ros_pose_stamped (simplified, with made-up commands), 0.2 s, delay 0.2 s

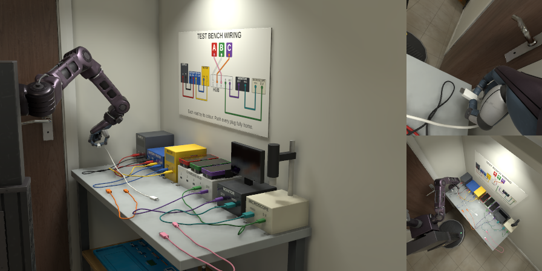R 434 -357 107, 10 -1 -100, 9 100 0, 1, tips 14 30 89, 15 49 91, 5 37 53, -8 35 47, -18 35 43. Base. Camera -1525 -299 523, 95 -25 -19, -25 -97 0
pose: {position: {x: 0.4344, y: -0.3566, z: 0.1069}, orientation: {x: 0.045, y: 0.998, z: -0.003, w: 0.049}}
gripper: {position: 0.0005}
thumb: {thumb_x: 0.0141, thumb_y: 0.0300, thumb_z: 0.0891}
index: {index_x: 0.0153, index_y: 0.0489, index_z: 0.0908}
middle: {middle_x: 0.0052, middle_y: 0.0373, middle_z: 0.0527}
ring: {ring_x: -0.0084, ring_y: 0.0353, ring_z: 0.0473}
little: {little_x: -0.0185, little_y: 0.0349, little_z: 0.0425}
base: {forward: 0.0000, left: 0.0000, turn_left: 0.000}

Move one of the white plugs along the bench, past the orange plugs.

pose: {position: {x: 0.3676, y: -0.3324, z: 0.0627}, orientation: {x: -0.080, y: 0.997, z: -0.002, w: -0.011}}
gripper: {position: 0.0000}
thumb: {thumb_x: 0.0167, thumb_y: 0.0463, thumb_z: 0.0795}
index: {index_x: 0.0190, index_y: 0.0327, index_z: 0.0807}
middle: {middle_x: 0.0052, middle_y: 0.0373, middle_z: 0.0526}
ring: {ring_x: -0.0085, ring_y: 0.0345, ring_z: 0.0481}
little: {little_x: -0.0182, little_y: 0.0350, little_z: 0.0424}
base: {forward: 0.0000, left: -0.0001, turn_left: -0.001}
